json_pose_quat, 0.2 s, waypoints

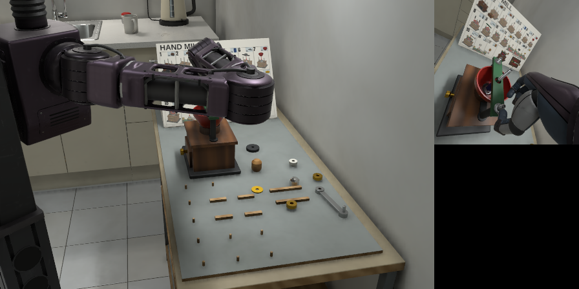R 440 -136 207, 0 0 -100, 90 43 0, 15, tips 14 20 90, 14 59 92, 5 36 62, -8 33 55, -18 33 50. Base. Camera -318 -889 656, 63 62 -46, 70 -72 0
{"arm": {"position": [0.440, -0.136, 0.207], "rotation": [0.002, -0.533, -0.846, 0.001], "gripper": 0.015, "thumb": [0.014, 0.020, 0.090], "index": [0.014, 0.059, 0.092], "middle": [0.005, 0.036, 0.062], "ring": [-0.008, 0.033, 0.055], "little": [-0.018, 0.033, 0.050]}, "base": [0.000, 0.000, 0.000]}

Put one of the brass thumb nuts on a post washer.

{"arm": {"position": [0.439, -0.136, 0.213], "rotation": [0.002, -0.532, -0.846, 0.001], "index": [0.014, 0.058, 0.091], "middle": [0.005, 0.036, 0.061]}}
